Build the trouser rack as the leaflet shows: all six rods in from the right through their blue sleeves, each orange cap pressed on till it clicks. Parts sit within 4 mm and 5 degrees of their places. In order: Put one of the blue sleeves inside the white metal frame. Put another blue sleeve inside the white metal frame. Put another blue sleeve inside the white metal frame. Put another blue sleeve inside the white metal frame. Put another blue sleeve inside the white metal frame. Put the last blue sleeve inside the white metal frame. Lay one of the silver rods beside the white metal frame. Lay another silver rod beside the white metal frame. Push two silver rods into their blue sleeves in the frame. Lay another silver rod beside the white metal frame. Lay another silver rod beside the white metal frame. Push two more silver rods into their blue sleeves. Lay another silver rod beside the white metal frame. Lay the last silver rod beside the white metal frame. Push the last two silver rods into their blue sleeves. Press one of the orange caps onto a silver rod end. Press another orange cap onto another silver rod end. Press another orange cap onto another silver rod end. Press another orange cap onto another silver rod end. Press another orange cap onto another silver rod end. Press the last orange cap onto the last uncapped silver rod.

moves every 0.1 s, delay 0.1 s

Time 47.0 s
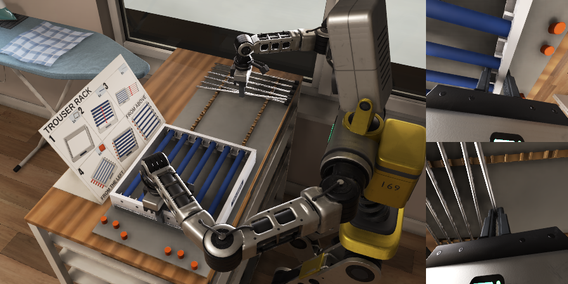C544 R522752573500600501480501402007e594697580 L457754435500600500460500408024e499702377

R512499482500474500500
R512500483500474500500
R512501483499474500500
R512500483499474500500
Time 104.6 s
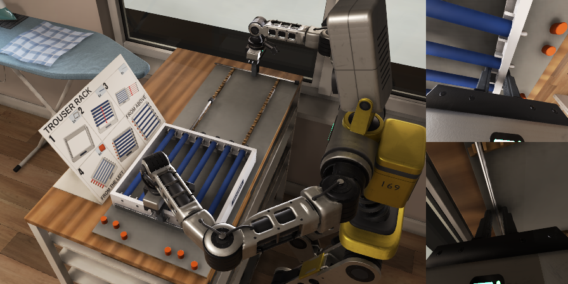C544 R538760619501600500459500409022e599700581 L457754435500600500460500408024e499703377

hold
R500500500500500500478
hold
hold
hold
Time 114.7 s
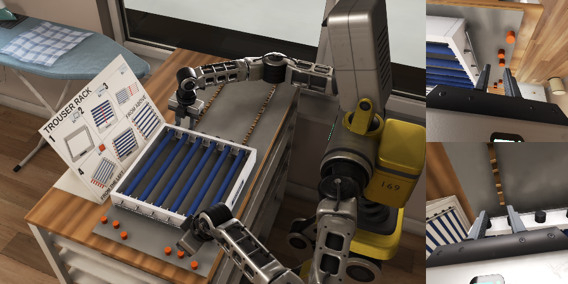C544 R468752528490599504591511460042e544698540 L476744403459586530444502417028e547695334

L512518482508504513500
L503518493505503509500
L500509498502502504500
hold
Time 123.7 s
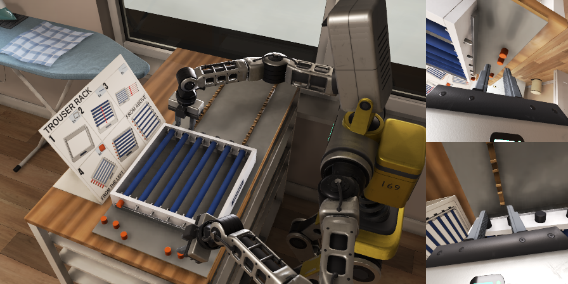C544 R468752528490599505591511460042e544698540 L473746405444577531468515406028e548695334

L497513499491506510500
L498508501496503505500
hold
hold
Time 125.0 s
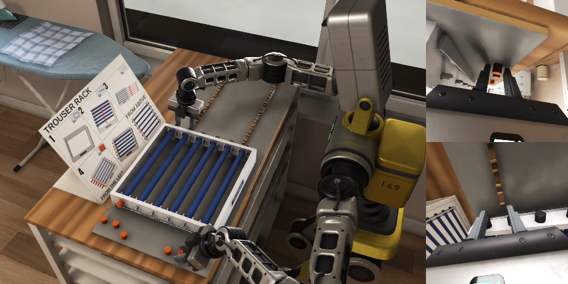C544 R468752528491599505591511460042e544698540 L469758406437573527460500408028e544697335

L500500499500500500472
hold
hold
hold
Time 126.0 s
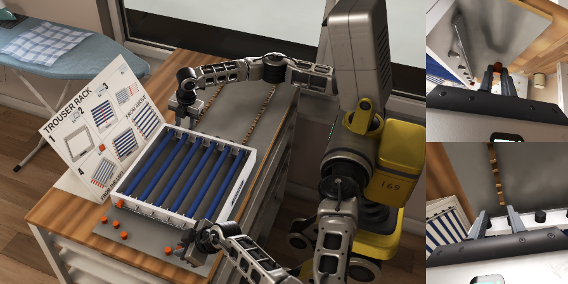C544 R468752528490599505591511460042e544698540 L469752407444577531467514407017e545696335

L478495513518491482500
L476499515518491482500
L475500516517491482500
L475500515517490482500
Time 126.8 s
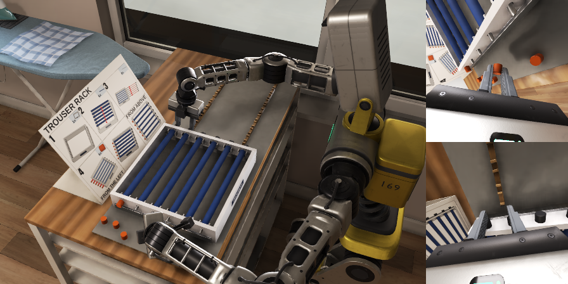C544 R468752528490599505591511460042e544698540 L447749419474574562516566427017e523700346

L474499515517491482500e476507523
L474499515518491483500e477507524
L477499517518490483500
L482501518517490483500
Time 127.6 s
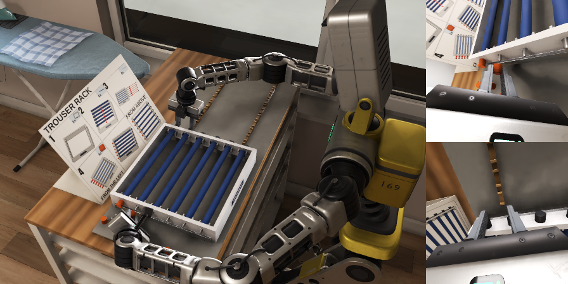C544 R468752528490599505591511460042e544698540 L434750434485549586564571471017e508710362

hold
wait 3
L501500499
L501500499501500500500
hold
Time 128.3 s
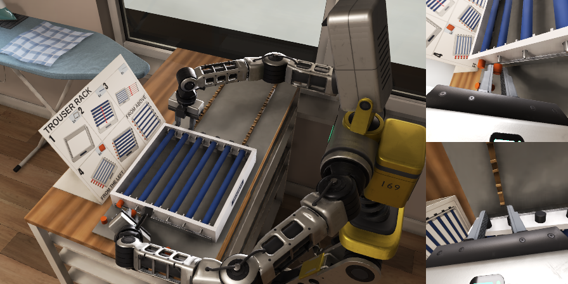C544 R468752528490599505591511460042e544698540 L434750434484548586565571472017e509711362

hold
hold
L500500501
L501500503
L501500504
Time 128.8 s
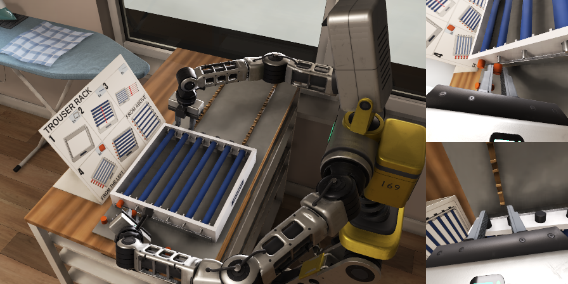C544 R468752528490599505591511460042e544698540 L434750435484548586565571472017e509711362

L501501504
L502501504
L502500504
L502500503
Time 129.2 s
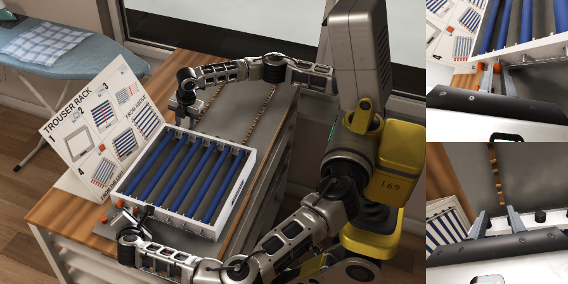C544 R468752528490599505591511460042e544698540 L435751436484548586565571472017e509711362

L502500503
L502500503
L501500504
L501500503
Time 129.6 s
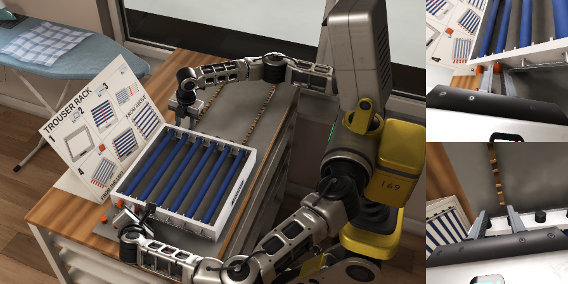C544 R468752528490599505591511460042e544698540 L436750438484548586565571472017e509711362

hold
L501500502
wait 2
L501500502500500499515
L501500502500500499511
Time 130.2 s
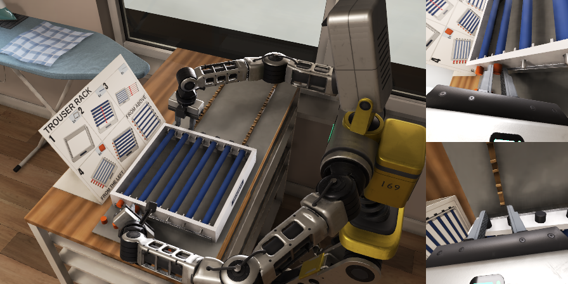C544 R468752528490599505591511460042e544698540 L436751438484548586565571472017e509711362

hold
hold
L499498493
L499494482
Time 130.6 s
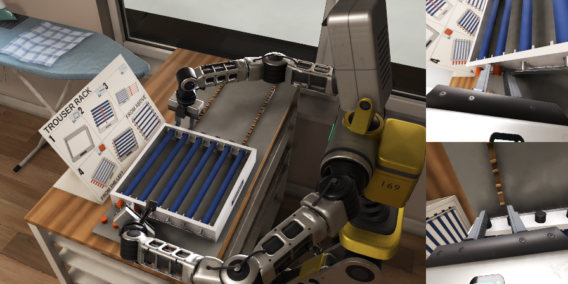C544 R468752528490599505591511460042e544698540 L436750439484548586565571472028e509711362

L498493478497502503500
L497496484492505507500
L501498489488507512500
L508500488484508515500
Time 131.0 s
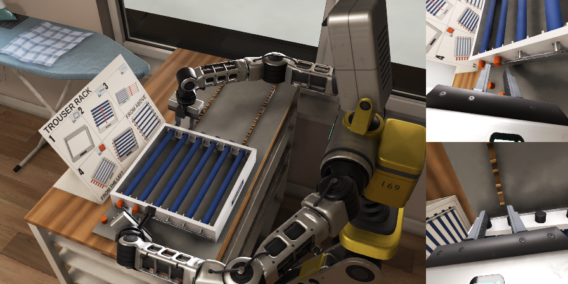C544 R468752528490599505591511460042e544698540 L435748431485554583558573463028e510708359

L515500485482509516500
L519499484482510516500
L521498483482509516500
L522498483482509515500
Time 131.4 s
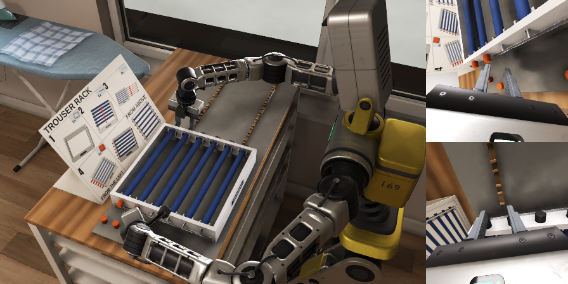C544 R468752528490599505591511460042e544698540 L441748426481568570537571440028e515704353

L522498484482510515500
L522498484482510516500
L522498483482510516500
L521497483483509515500
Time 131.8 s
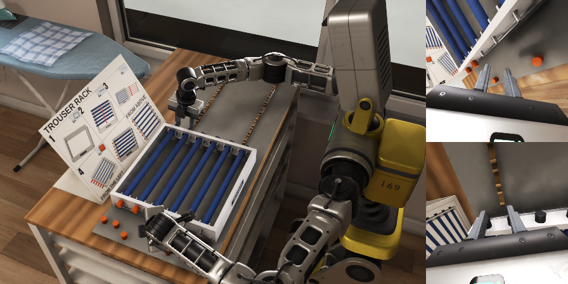C544 R468752528490599505591511460042e544698540 L451747419471580553511557419028e524700345

L520497484483509516500
L521497484482510516500
L519499484482510515500
L515502486482509516500
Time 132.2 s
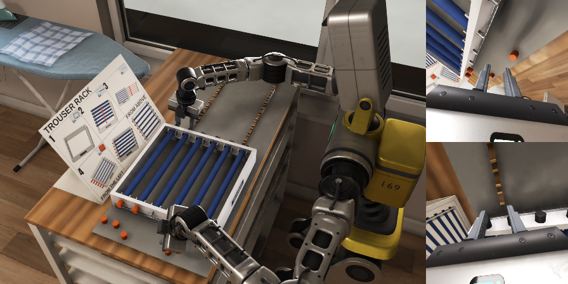C544 R468752528490599505591511460042e544698540 L461745412458583535487533407028e533698339

L508508490483508515500
L500514495486507512500
L496513499491505507500
L498507500496502503500
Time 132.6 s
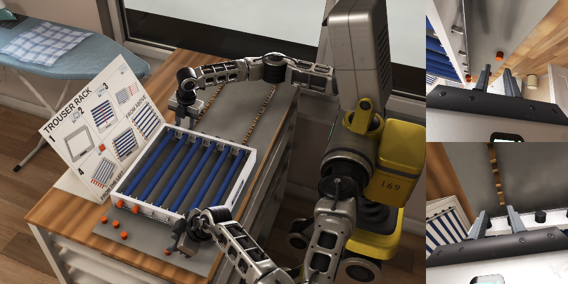C544 R468752528490599505591511460042e544698540 L464748407443580521471504405028e537697337

hold
hold
hold
L496509501
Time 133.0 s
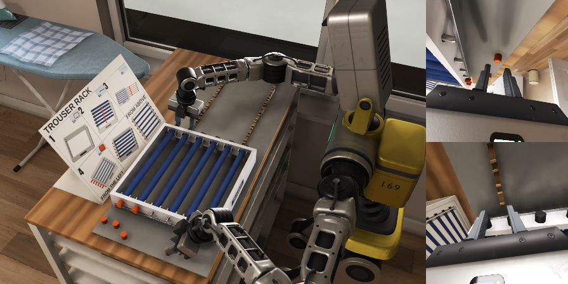C544 R468752528490599505591511460042e544698540 L464750407441579519469500405028e537697338

L492517503
L491520503
L493518502
L496512501
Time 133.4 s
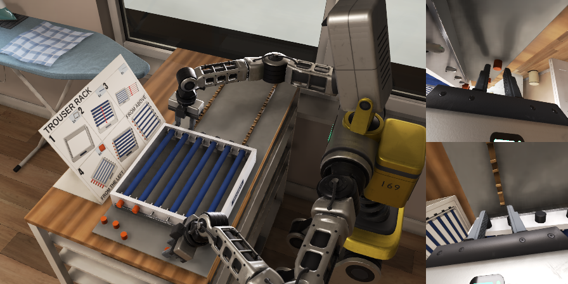C544 R468752528490599505591511460042e544698540 L461758408442579519469500405028e533699340

hold
hold
L500500500500500500472
hold
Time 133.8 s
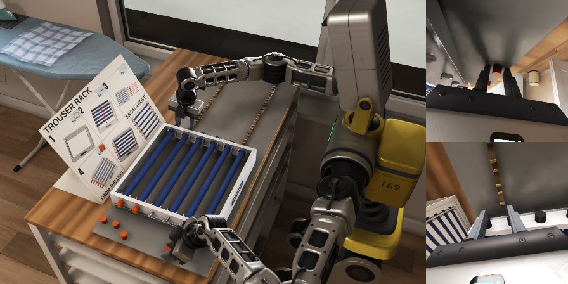C544 R468752528490599505591511460042e544698540 L460759409442579519469500405019e532699340

hold
hold
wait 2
R506500501 L500489500506497495500
R513500504499499499500 L500479501511494489500
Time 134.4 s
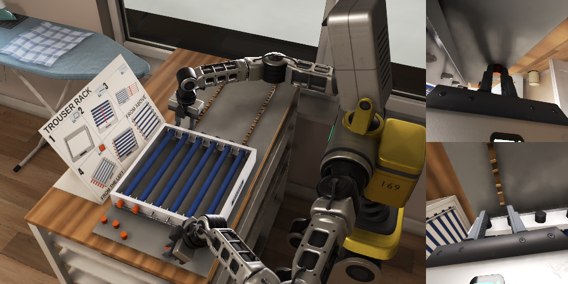C544 R468752528490599505591511460042e544698540 L461758409442579520469501405017e532699340

R522500501499500498500e512497521 L497481504514493485500e501498498
R527500493498500497500e514496522 L494490508516492482500e492501505
R529500489498500496500 L491497510517491482500e488502506
R529500489498500496500 L489500510518490482500e487502507
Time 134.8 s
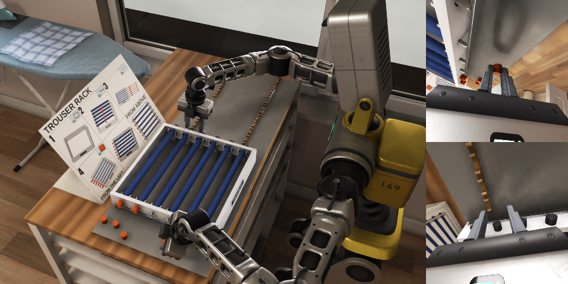C544 R478752527493600503592507461042e549697549 L459752411459585533484529405017e531699340

R529500488498500496500 L489501510518490482500e486502508
R528500488499500496500 L489501510517490482500e486503509
R521500488499500497500 L489500510517490482500e485503510
R513500488499500498500 L489500510518491482500e485503511
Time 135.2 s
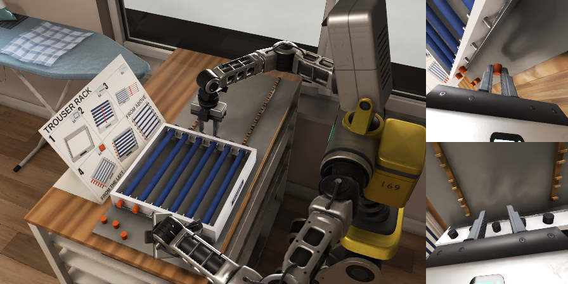C544 R491752522498600501592502461042e554697555 L454752415476583550510554416017e525700344

R505500489 L488500510518491482500
R500501491 L488501510517490482500
L488500510517490482500
R499500499 L488498511517490482500
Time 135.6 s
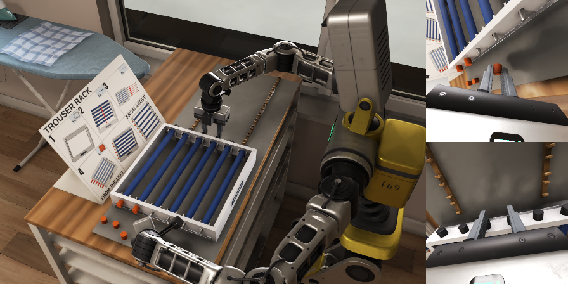C544 R493752518500600500592500460042e554697555 L448752420490570571541568439017e518703350

L490498512517491483500
L494499514517491483500
L499498517515492485500
L504498517512493488500
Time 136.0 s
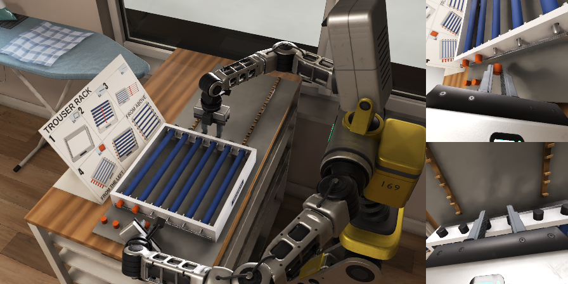C544 R493752518500600500592500460042e554697555 L445751425494554584563567461017e514706354

L504499510506496493500
L502500503502499498500
hold
hold
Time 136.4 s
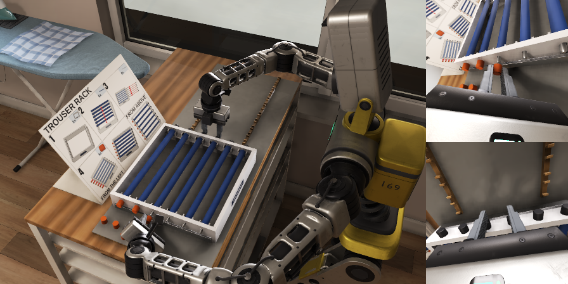C544 R493752518500600500592500460042e554697555 L446751429495547588570565470017e514708355

L500500500
L501500502
L501500503
L501500504
L502500505
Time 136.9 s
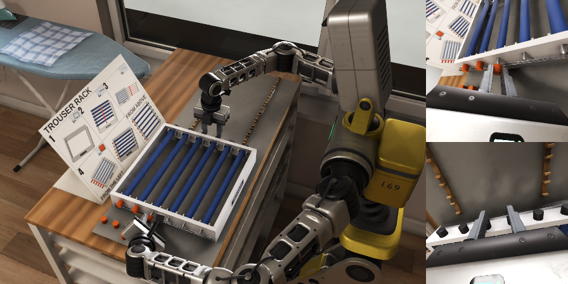C544 R493752518500600500592500460042e554697555 L446751430495547588570565470017e514708355

R499500498 L502500505
L502500504
L502500503
L502501503
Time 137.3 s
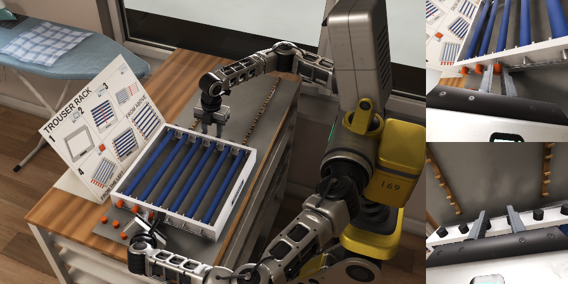C544 R493752518500600500592500460042e554697555 L447750432495547588570565470017e514708355

L501501504
L501500504
hold
hold
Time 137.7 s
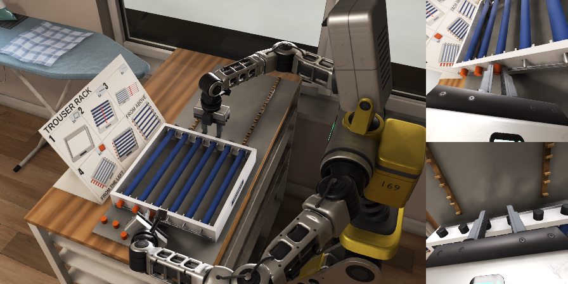C544 R493752518500600501592500460042e554697555 L447751433494547588570565470017e514708355

hold
hold
L501501502500500499515
L501501502500500499511
hold
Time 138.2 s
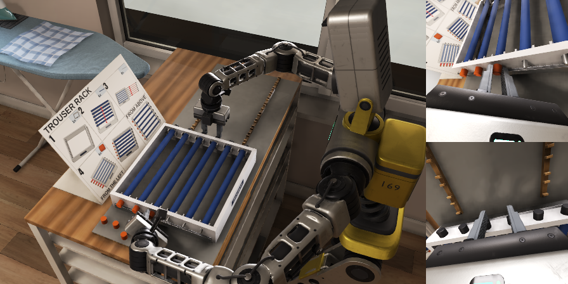C544 R493752518500600501592500460042e554697555 L448751434495547588570564470031e514708355

L500500500
L499497494
L498494483
L497493479498502503500
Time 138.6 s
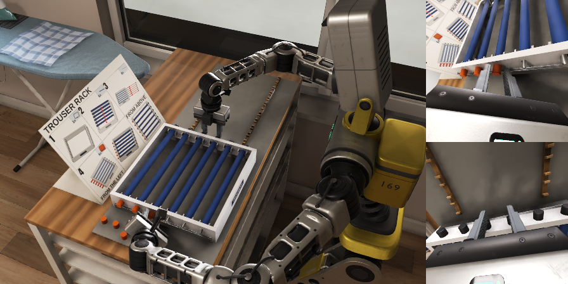C544 R493752518500600500592500460042e554697555 L448749431495547588570564470028e515708354

L496496484494504509500
L496498491490507514500
L495500493487509516500
L494500494486509518500
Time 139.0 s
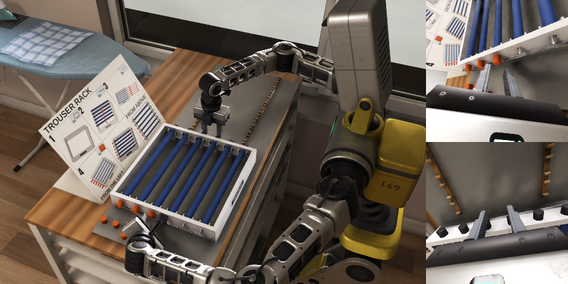C544 R493752518500600501592500460042e554697555 L446748425493558581554570454028e515706353

L494500495486509519500
L493499495486510519500
L492498496486510519500
L493498496486509518500
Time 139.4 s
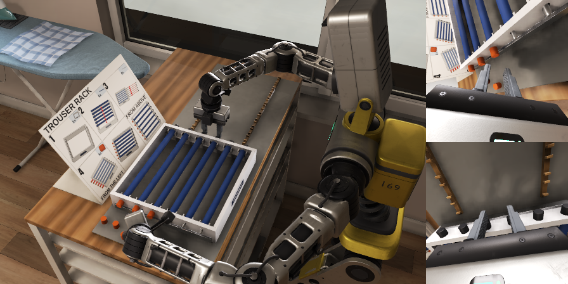C544 R493752518500600501592500460042e554697555 L443748424487570570529570435028e515704353

L493499495486509518500
L492498496486509519500
L492498496485509519500
L492498496485510519500e501492498
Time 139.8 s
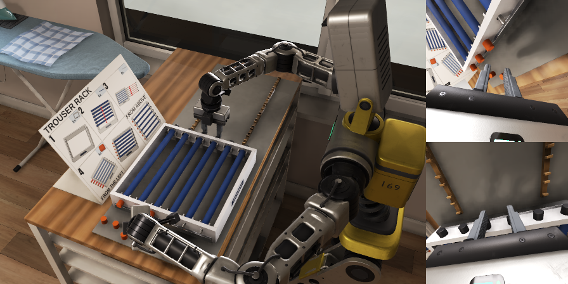C544 R493752518500600501592500460042e554697555 L440747422474579556500558419028e515702353

L491497496486510519500e501495499
L491496496486509518500e502498498
L492498496486509518500e502498498
L492499497486510519500
